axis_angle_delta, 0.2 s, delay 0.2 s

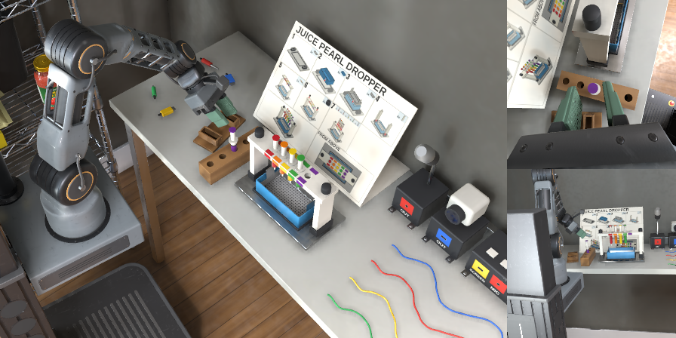R 484 -4 166, 33 -60 -73, -87 -49 1, 32. Base. Camera -121 -1059 1471, 34 52 -78, 84 -55 0

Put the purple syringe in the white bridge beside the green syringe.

position: 1.1 -2.0 -3.0; rotation: 0.00 0.08 1.00 0.5
base: 0.0 0.0 0.0
